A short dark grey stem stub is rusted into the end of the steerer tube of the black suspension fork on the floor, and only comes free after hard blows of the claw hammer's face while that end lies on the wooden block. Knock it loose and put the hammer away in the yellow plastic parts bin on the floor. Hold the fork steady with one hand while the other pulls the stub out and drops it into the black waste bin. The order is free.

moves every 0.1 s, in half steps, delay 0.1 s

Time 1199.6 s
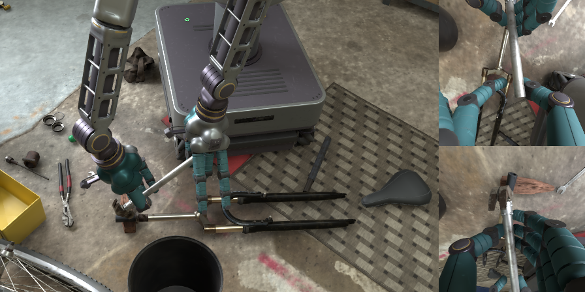C550 R465812460531594512463500593009t500473730i537510734m500509733r463506734e463632497 L502794476485599494464500593023t500528732i537336707m500477734r463336707e545603505

hold
Lm500505500
Lm500505500
Lm500505500
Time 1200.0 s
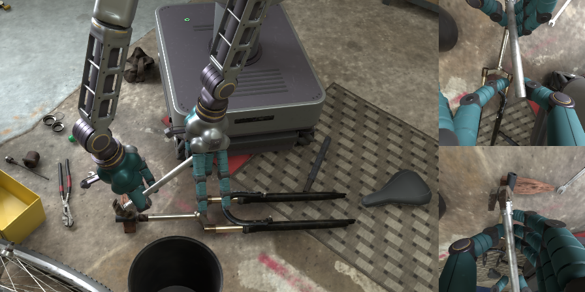C550 R465812460531594512463500593008t500473730i537510734m500509733r463506734e463632497 L502794476485599494464500593019t500529732i537336707m500482734r463336707e545603505

Lm500505500
Rt500515495i500490495r500494497 Lm500505500
Lt500498499m500502499
Lt500492497i500505504m500509495r500503503
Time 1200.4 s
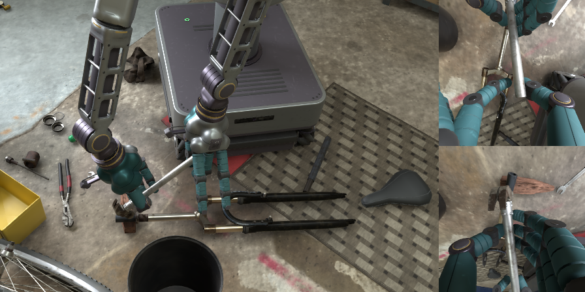C550 R465812460531594512463500593008t500473730i537510734m500509733r463506733e463632497 L502794476485599494464500593013t500529732i537336707m500488735r463336707e545603505

Lt500485495i500510508m500518491r500508507
Lt500481493i500510508m500524488r500511509
Li500510508m500518491r500513511
Lt500490497i500510507m500511495r500515511
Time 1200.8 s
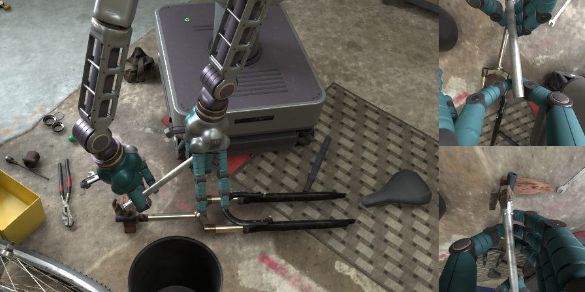C550 R465812460531594513463500593007t500473730i537510733m500509733r463504733e463632497 L502794476485599494464500593000t500522730i537344713m500499729r463344714e545603505

Lt500497499i500511507m500502499r500515510
Ri500489495r500497499 Lt500503501i500511507m500494503
Lt500504501i500511507m500493503r500502501
Li500510506m500494503r500494496
